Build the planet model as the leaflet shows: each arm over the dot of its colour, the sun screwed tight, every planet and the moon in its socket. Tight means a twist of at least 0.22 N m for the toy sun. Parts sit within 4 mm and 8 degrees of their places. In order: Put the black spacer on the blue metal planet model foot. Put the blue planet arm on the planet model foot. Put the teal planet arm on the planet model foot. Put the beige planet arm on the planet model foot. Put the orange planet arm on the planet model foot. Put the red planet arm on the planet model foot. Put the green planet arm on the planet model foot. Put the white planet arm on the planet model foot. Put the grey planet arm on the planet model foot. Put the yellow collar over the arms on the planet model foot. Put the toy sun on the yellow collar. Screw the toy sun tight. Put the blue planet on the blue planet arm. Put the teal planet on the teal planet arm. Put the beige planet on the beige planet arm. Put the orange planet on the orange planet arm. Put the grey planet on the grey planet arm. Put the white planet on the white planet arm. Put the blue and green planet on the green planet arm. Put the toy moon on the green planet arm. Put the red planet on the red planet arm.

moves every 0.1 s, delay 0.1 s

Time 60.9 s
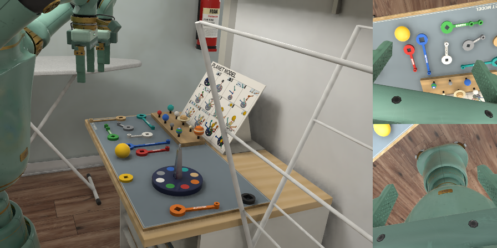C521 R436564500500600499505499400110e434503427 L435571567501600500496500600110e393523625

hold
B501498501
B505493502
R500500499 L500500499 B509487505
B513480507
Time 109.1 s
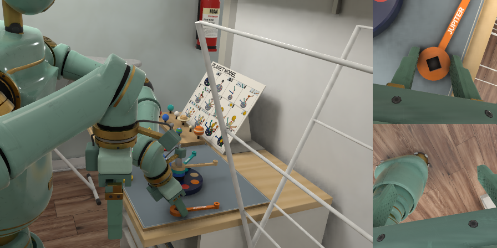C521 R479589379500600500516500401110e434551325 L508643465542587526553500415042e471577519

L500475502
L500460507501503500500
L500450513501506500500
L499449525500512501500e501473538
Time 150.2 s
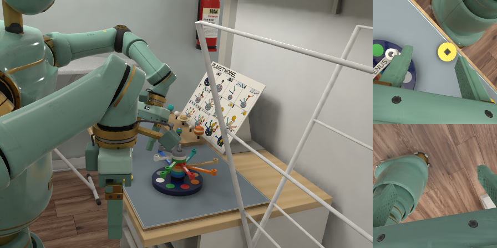C521 R479589379500600500516500401110e434551325 L472616501478589460412501548059e444549581

L482533499498490502500
L492524499499496501500
L497513500
hold
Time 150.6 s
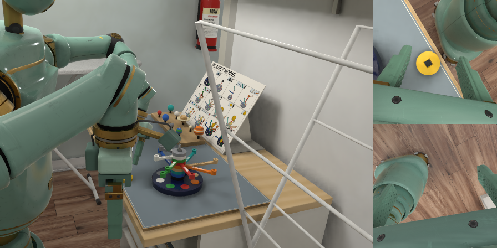C521 R479589379500600500516500401110e434551325 L463629501484587453405499531062e438557585

hold
hold
L501506501500500499500
L503514501
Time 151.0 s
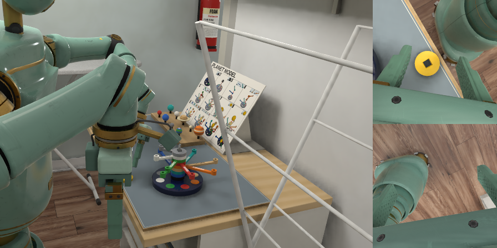C521 R479589379500600500516500401110e434551325 L463631501484587453405500531062e438557585

L503521501
L503524501499500500500
L502521501
L500515501
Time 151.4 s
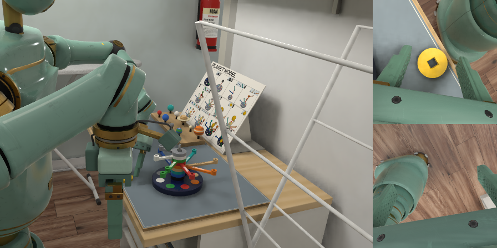C521 R479589379500600500516500401110e434551325 L464640502484586452405500531062e439562584

L499507500
L500502500
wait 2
L499499500500500500460
L499499500500500500460
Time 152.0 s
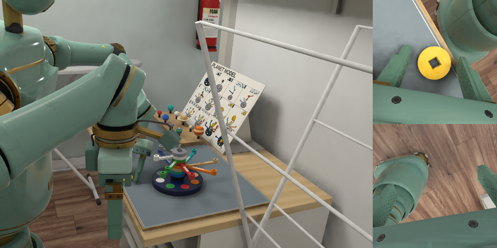C521 R479589379500600500516500401110e434551325 L464643502484586452405500531062e440564584

L500500500500500500460
L500500500500500500490
L500500500500500500490
L500500500500500499490
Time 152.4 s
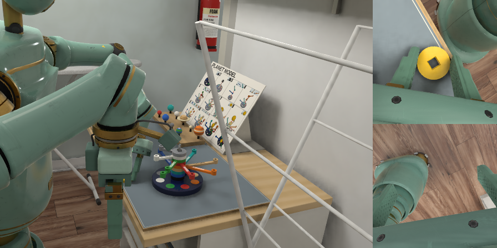C521 R479589379500600500516500401110e434551325 L464643502484586452405500531043e439564584

hold
hold
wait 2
L500490500500500501500
L500479500
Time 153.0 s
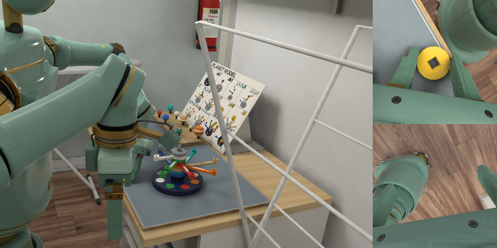C521 R479589379500600500516500401110e434551325 L464643502485586452405501531043e439564584

L500465500501500500500
L501454500e496472504
L508448500
L517449499
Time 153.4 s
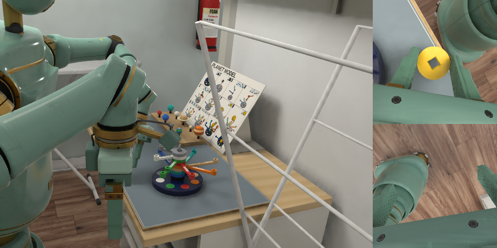C521 R479589379500600500516500401110e434550325 L465629502485587453405500531043e438556586

L530457499
L541465499
L549475499
L553484499
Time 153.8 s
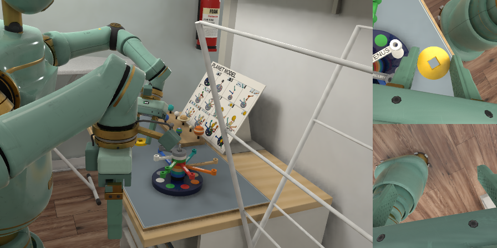C521 R479589379500600500516500401110e434550325 L477609502484587453405500531043e442546582

L552489500
L548492500
L533501500
L517509499
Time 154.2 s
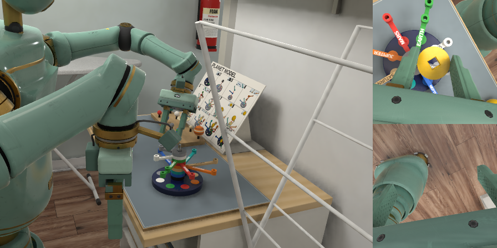C521 R479589379500600500516500401110e434550325 L500604502483586453405499532043e453545572

L506508500
hold
L500500500
hold
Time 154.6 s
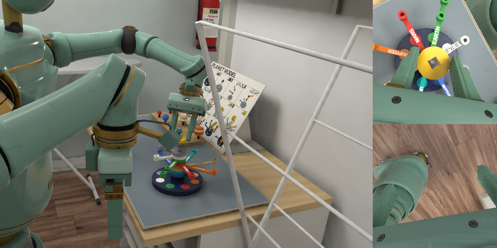C521 R479589379500600500516500401110e434550325 L504606501484587453405500531043e455547570

L499501500
L499504500
L499508499
L500510499
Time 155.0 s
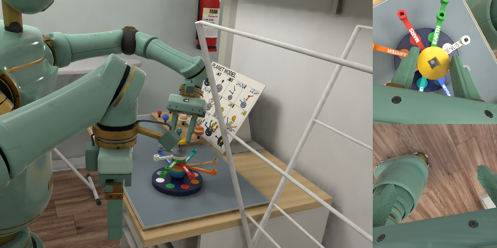C521 R479589379500600500516500401110e434550325 L504607501484587453405500531043e456547569

L500510500
L500509500
L499509500
L499509500
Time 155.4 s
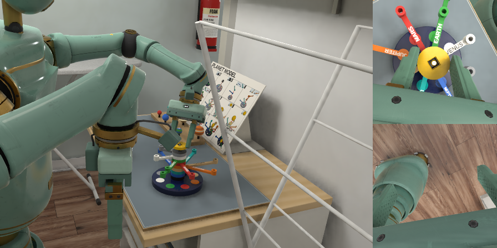C521 R479589379500600500516500401110e434550325 L504612501484587453405500531043e456550569

L500508500
L500505500
hold
hold
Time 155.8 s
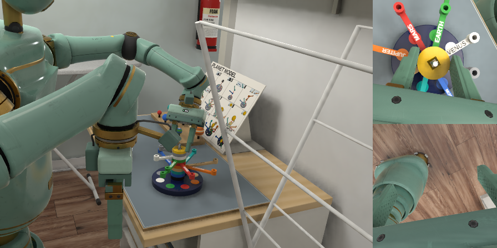C521 R479589379500600500516500401110e434550325 L504615501484587452405500531043e456552569

L499500500500500500513
hold
hold
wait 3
L500489501
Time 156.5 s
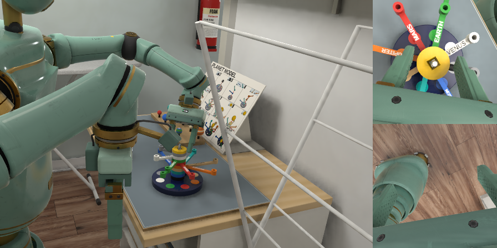C521 R479589379500600500516500401110e434550325 L504615501484587452405500531056e456552569

L497480503501500499503
L485481512505500498500
L471489524509500498504e478479521
L462502533511500497500
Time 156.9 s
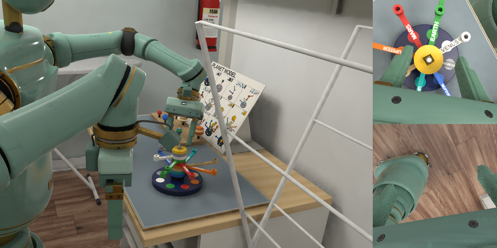C521 R479589379500600500516500401110e434550325 L502609503486588455405500531059e453547572

L457513538513500496504
L456518539514500496500
L455518539514501497503
L454518539514501497500
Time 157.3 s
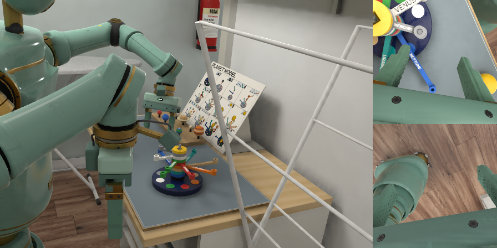C521 R479589379500600500516500401110e434551325 L484613519492596472405501530066e439543584

L454518539514500496504
L457518538513500496500
L461517534512500497500
L473518524509500498500
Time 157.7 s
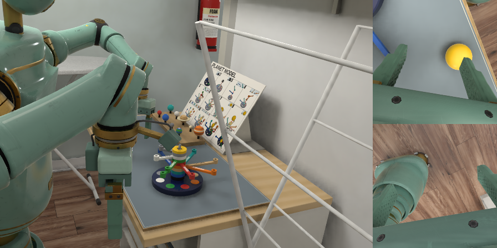C521 R479589379500600500516500401110e434551325 L465621536498600491405501531073e421546593

L486517512505500500500
L494511504
hold
hold
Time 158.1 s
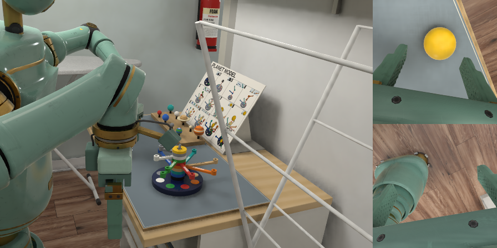C521 R479589379500600500516500401110e434551325 L458628542500600500405500531073e414550596

hold
L497509501500501500500
L495518501e498512501
L495523500
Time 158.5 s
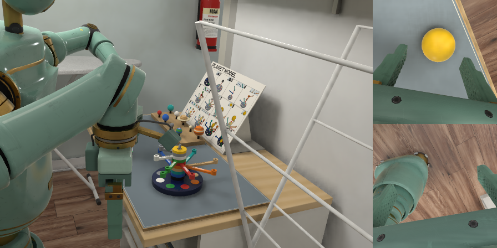C521 R479589379500600500516500401110e434551325 L457631543500600500405500531073e414551596

L497525500500500499500
L499522500
L499517500
L499510500
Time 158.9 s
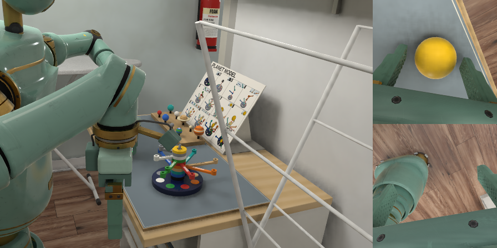C521 R479589379500600500516500401110e434551325 L456641543500600500405500532073e416556595

hold
hold
hold
L500499500500500500460
L500499500500500500460
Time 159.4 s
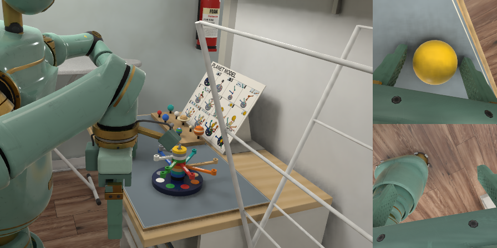C521 R479589379500600500516500401110e434551325 L456642543500600500405500532073e416557595

L500499500500500500460
L500500500500500500490
L500500500500500500490
L499500499500500500490
hold
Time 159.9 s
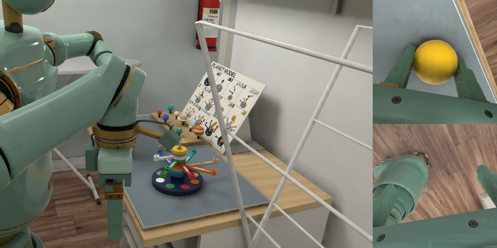C521 R479589379500600500516500401110e434551325 L456642543500600500405500532051e417557595

hold
hold
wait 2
L502489499
L506478496500501500500
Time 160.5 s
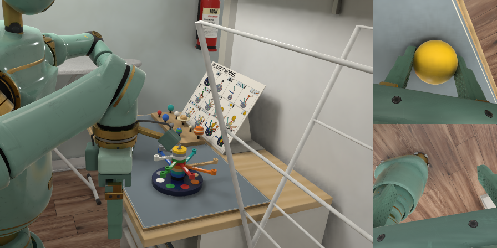C521 R479589379500600500516500401110e434551325 L456642543500600500405500532051e417557595

L519473487500502500500
L534471477500504500500
L542470472500505501500
L544469470500505500500
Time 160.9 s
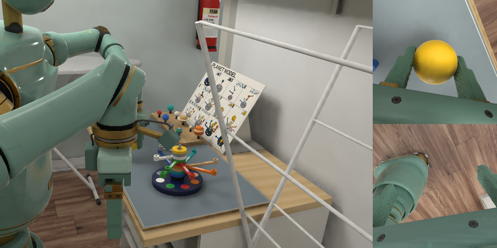C521 R479589379500600500516500401110e434551325 L466630535500600500407500536051e425552592

L545468469500505499500
L545468469500505499500
L545469469500505500500
L545469470500505500500
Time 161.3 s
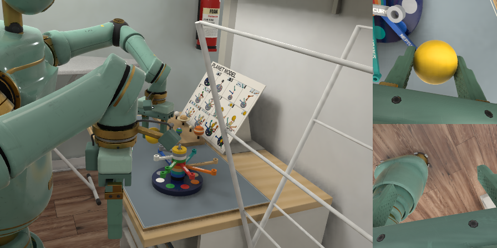C521 R479589379500600500516500401110e434550325 L486616522500600501410500543051e444543580

L544469470499505499500
L539473473499505499500
L528487481
L517500489500502499500
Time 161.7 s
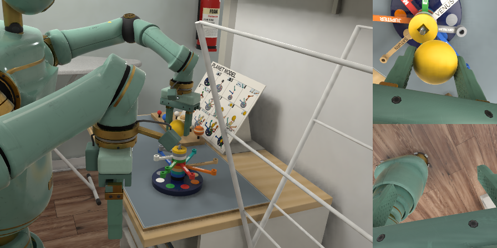C521 R479589379500600500516500401110e434550325 L504604509499600500413499549051e457536564

L508504495
hold
hold
hold
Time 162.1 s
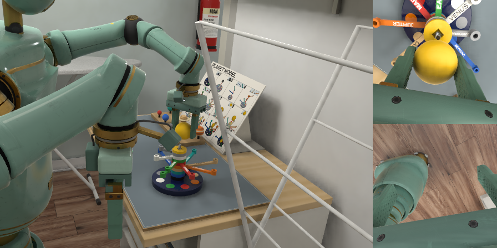C521 R479589379500600500516500401110e434551325 L507605507500600500414500550051e460537560

hold
hold
L499500501
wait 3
L497501495
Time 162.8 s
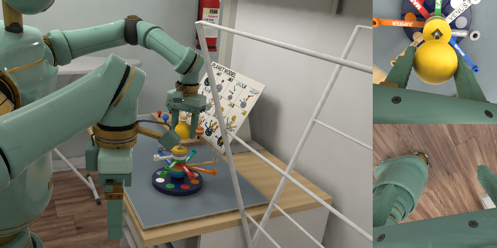C521 R479589379500600500516500401110e434551325 L507605507500600500414500550051e460537560

L495503491
L495505490
L496506492
L497507495
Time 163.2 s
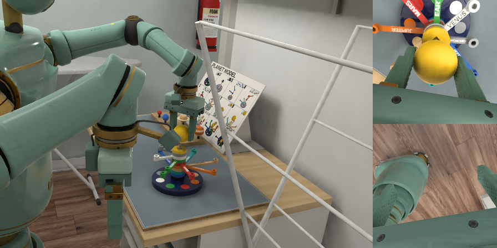C521 R479589379500600500516500401110e434551325 L506606504500600500414500550051e461537559

L499506498
L499505500
L499505501
L500503500
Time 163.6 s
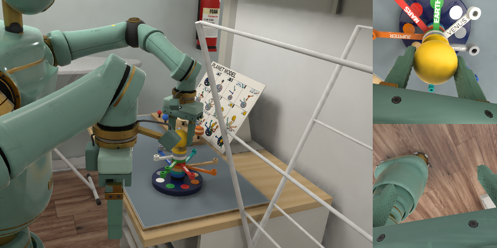C521 R479589379500600500516500401110e434551325 L505609503500600500414500550051e462539558

hold
hold
hold
L500501500500517500500
L500501500499535499500
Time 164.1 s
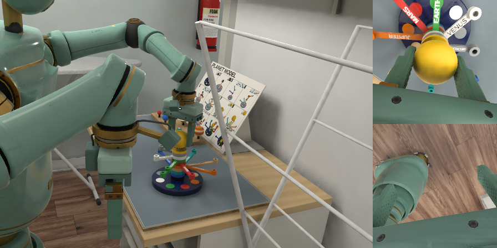C521 R479589379500600500516500401110e434551325 L505610503500600500414500550051e462539558

L500501500499547499500
L500501500499553499500
L500501500499556500500
L500501500499557500500
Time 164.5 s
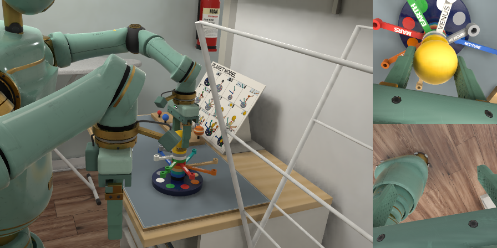C521 R479589379500600500516500401110e434551325 L505610503500600501462499593051e462545560

L500501500498557500500
L500501500498557500500
L500501500498557500500
L500501500498558500500
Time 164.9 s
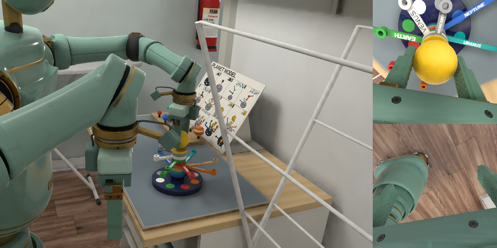C521 R479589379500600500516500401110e434551325 L505610503500600501546499589051e463552560

L500501500498557500500e499521501
L500500500498557501500
L500500500499557501500
L500501500499557501500
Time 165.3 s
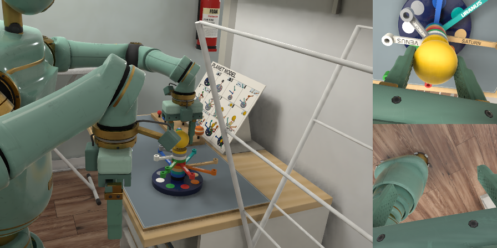C521 R479589379500600500516500401110e434551325 L505610503501600500597499523051e462559560

L500501500499557501500
L500501500500558500500e500520495
L501500500500557500500
L501500500500558500500
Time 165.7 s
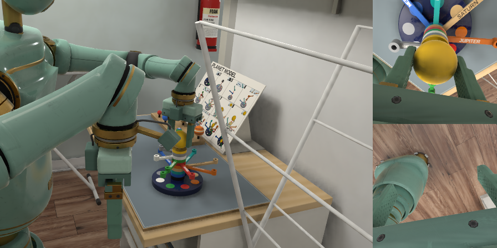C521 R479589379500600500516500401110e434551325 L505610503500600500581500441051e462567560

L501500500500557500500
L501500500500557499500e499519492
L501500500499557499500
L501500499499558499500e499512494
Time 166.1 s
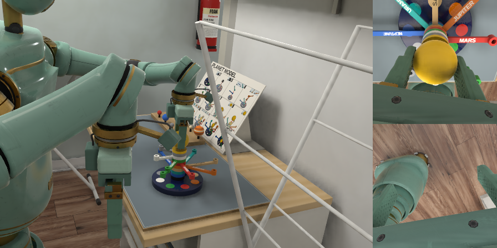C521 R479588379500600500516500401110e434551325 L505610503499600500507500400051e461574557

L501500499499558499500e499507497
L501500499499556499500e499505498
L501500499499550499500e499503500
L501500499498541500500
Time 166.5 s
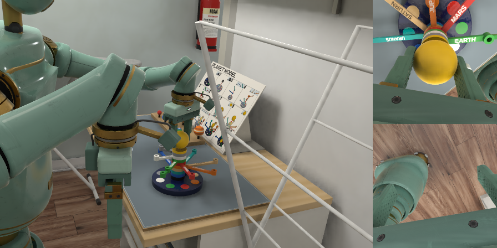C521 R479588379500600500516500401110e434550325 L505611503500600501429501430051e461577556

L500500498499524500500
L500500498
L500500498499502500500
hold
